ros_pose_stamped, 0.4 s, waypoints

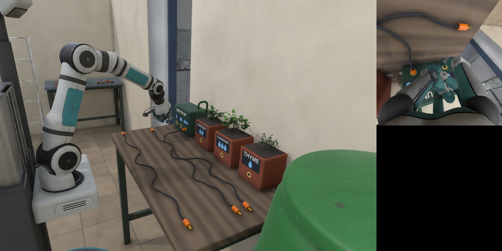R 601 311 892, 36 36 -86, 61 61 50, 21, tips 0 31 91, 14 -4 147, -7 -14 108, 2 -9 124, -13 -4 146. Base. Camera 95 -908 1338, 45 83 -34, 88 -47 2
pose: {position: {x: 0.6009, y: 0.3114, z: 0.8920}, orientation: {x: 0.372, y: 0.891, z: 0.242, w: 0.099}}
gripper: {position: 0.0213}
thumb: {thumb_x: 0.0000, thumb_y: 0.0313, thumb_z: 0.0913}
index: {index_x: 0.0136, index_y: -0.0042, index_z: 0.1467}
middle: {middle_x: -0.0073, middle_y: -0.0139, middle_z: 0.1077}
ring: {ring_x: 0.0019, ring_y: -0.0087, ring_z: 0.1244}
little: {little_x: -0.0135, little_y: -0.0044, little_z: 0.1465}
base: {forward: 0.0000, left: 0.0000, turn_left: 0.000}

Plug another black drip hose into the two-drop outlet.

pose: {position: {x: 0.5847, y: 0.3324, z: 0.8903}, orientation: {x: 0.240, y: 0.942, z: 0.228, w: 0.058}}
gripper: {position: 0.0296}
thumb: {thumb_x: 0.0000, thumb_y: 0.0281, thumb_z: 0.1003}
index: {index_x: 0.0135, index_y: -0.0043, index_z: 0.1467}
middle: {middle_x: -0.0126, middle_y: -0.0167, middle_z: 0.0932}
ring: {ring_x: 0.0119, ring_y: -0.0164, ring_z: 0.1071}
little: {little_x: -0.0137, little_y: -0.0044, little_z: 0.1464}
base: {forward: 0.0001, left: 0.0000, turn_left: 0.000}
